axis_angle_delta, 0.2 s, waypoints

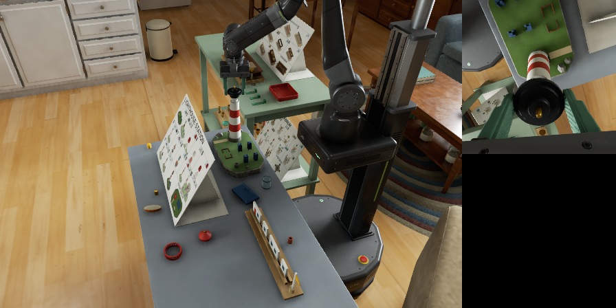R 407 -236 1003, 0 0 -100, 96 -26 0, 57. Base. Camera 815 984 1739, -24 -74 -63, -95 31 -1

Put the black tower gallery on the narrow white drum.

position: 0.0 0.1 -0.4; gripper: 5.3
base: 0.0 0.0 0.0
